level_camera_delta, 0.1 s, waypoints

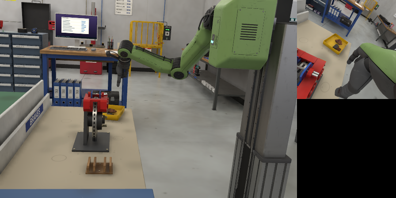R -136 332 1590, -9 100 4, -2 -4 100, 48, tips 16 3 124, 15 90 125, 7 43 74, -10 40 66. Base. Camera 679, 2 25 97, 100 -6 0

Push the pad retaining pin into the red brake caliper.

R511493500500500499501t501500500i500501500m500500500r500500499 B500500500
